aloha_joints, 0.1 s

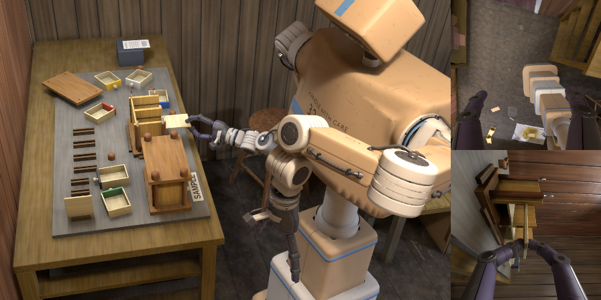R joints -32 3 16 81 42 27 34, 197 -597 103, 65 -76 4, -3 3 100, 0, tips 0 -9 145, 0 7 146. L joints 115 26 -100 109 -84 21 -98, 359 196 322, 0 0 -100, 0 -100 0, 126, tips 0 75 146, 0 -74 147. Torso joints 651. Base. Camera 862 834 1205, -39 -69 -61, -88 46 4
[2.002, 0.456, -1.747, 1.904, -1.460, 0.368, -1.706, 1.00, 0.000, 0.075, 0.146, 0.000, -0.074, 0.147, -0.552, 0.046, 0.281, 1.408, 0.740, 0.471, 0.600, 0.00, 0.000, -0.009, 0.145, 0.000, 0.007, 0.146, 0.651, 0.000, 0.000, 0.000]

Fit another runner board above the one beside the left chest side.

[2.002, 0.456, -1.747, 1.903, -1.460, 0.368, -1.707, 1.00, 0.000, 0.075, 0.146, 0.000, -0.074, 0.147, -0.511, 0.061, 0.279, 1.393, 0.732, 0.448, 0.581, 0.00, 0.000, 0.004, 0.139, 0.000, -0.013, 0.135, 0.651, 0.000, 0.000, 0.000]
